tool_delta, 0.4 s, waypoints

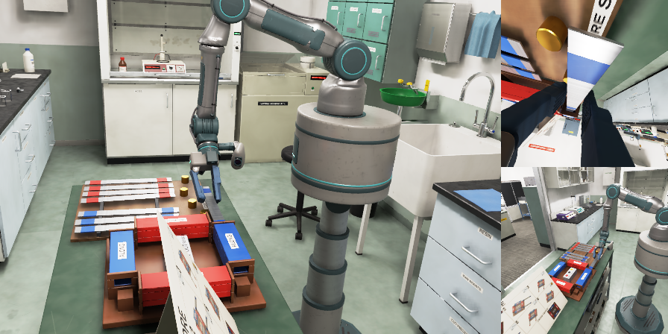R -71 547 1191, 21 67 -71, 96 -1 27, 29. Base. Camera 1492, 2 35 94, 100 -6 0

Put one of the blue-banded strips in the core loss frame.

R474500529500500500471
